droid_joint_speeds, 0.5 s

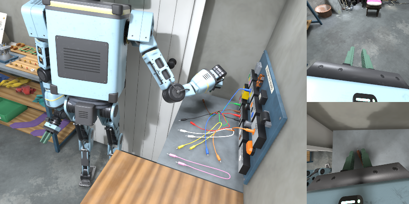R joints -21 32 66 96 65 -86 -47, 174 -691 900, 51 0 -86, 0 -100 0, 22. L joints 19 14 -117 29 91 -58 1, -120 326 504, -80 26 -55, 42 89 -20, 22. Torso joints 509. Base. Camera -1047 -377 1598, 82 2 -58, 10 -99 11

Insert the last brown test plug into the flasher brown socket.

[0.07, 0.01, -0.18, -0.18, 0.01, 0.10, -0.25, 0.80, 0.00, 0.00, 0.00, 0.00, 0.00, 0.00, 0.00, 0.80, 0.000, 0.000, 0.000, 0.000]
